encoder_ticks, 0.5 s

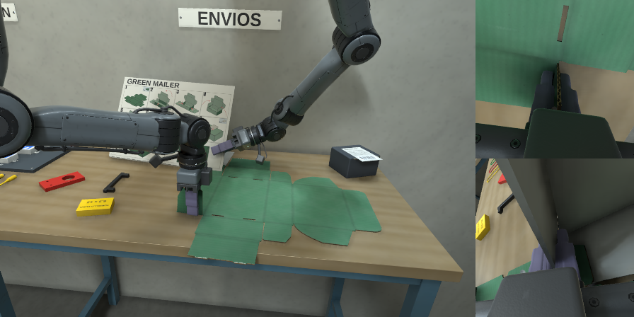R joints 25 48 -76 69 -8 39 62, 419 -196 64, 31 87 -39, 73 -47 -49, 7. L joints -4 10 -68 92 3 -81 -57, 160 -51 18, 0 0 -100, -85 53 0, 7. Torso joints 689. Base. Camera -491 109 435, 85 -36 -38, -38 -92 3
2333,2590,1179,2836,1953,2494,2748,7,2000,2159,1276,3093,2083,1126,1402,7,689,0,0,2048

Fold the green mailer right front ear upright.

2342,2595,1173,2827,1952,2497,2735,0,1993,2172,1307,3105,2058,1126,1374,0,689,0,0,2048
